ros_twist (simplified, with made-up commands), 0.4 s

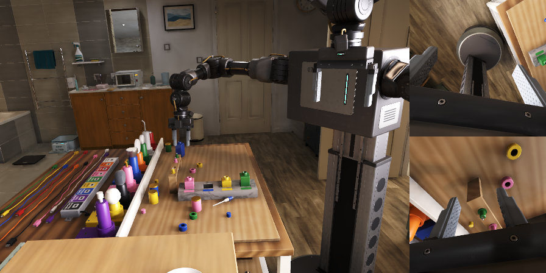R 438 -537 132, 12 11 -99, -67 74 0, 54. L 380 220 433, 0 0 -100, 23 -97 0, 110. Base. Camera 1038 647 580, -50 -81 -30, -84 54 -5

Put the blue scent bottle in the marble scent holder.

right_twist: {linear: {x: -0.092, y: -0.218, z: -0.012}, angular: {x: -0.17, y: 0.22, z: -0.21}}
right_gripper: {position: 0.054}
left_twist: {linear: {x: 0.000, y: 0.000, z: 0.000}, angular: {x: 0.00, y: 0.00, z: 0.00}}
left_gripper: {position: 0.110}
cmd_vel: {linear: {x: 0.000, y: 0.000}, angular: {z: 0.000}}
